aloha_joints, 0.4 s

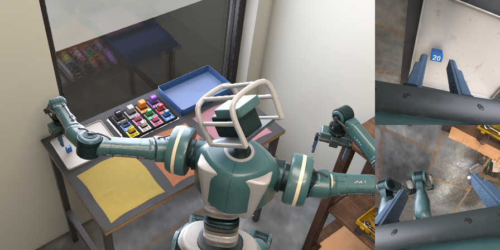R joints 94 79 -73 127 -77 105 -129, 327 -321 153, 0 0 -100, -1 -100 0, 110. L joints 69 120 -84 73 105 -81 9, 112 739 66, 2 -1 -100, 83 -55 2, 35. Torso joints 249. Base. Camera -1021 -112 1493, 69 19 -70, 30 -95 3
[1.198, 2.093, -1.469, 1.274, 1.830, -1.407, 0.152, 0.32, 1.638, 1.378, -1.280, 2.218, -1.338, 1.840, -2.259, 1.00, 0.249, 0.000, 0.000, 0.000]

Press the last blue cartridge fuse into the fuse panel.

[1.194, 2.086, -1.477, 1.271, 1.827, -1.405, 0.156, 0.32, 1.638, 1.378, -1.280, 2.218, -1.338, 1.840, -2.259, 1.00, 0.249, 0.000, 0.000, 0.000]
